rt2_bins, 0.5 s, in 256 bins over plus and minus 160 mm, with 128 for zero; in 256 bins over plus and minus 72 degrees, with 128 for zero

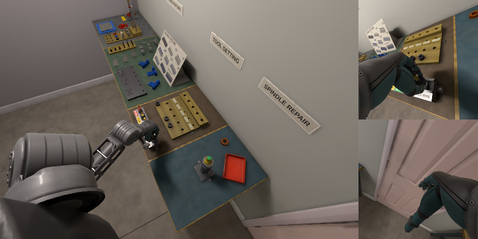R 344 -400 484, 0 0 -100, 100 0 0, 96, tips 15 -12 123, 21 106 124, 4 106 125, -13 107 122. L 244 460 69, 0 0 -100, -81 -58 0, 18, tips 13 -30 124, 24 -65 125, 6 -61 125, -10 -40 62. Base. Head 63 56. Camera 192 63 782, 25 50 -83, 89 -45 0

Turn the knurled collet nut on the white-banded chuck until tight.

0 128 128 128 128 128 128 0 128 128 128 128 128 128 128 128 128 128 128 128 129 128 127 128 129 29 249 129 125 127 127 130 127 129 129 128 128 127 125 128 128 128 128 128
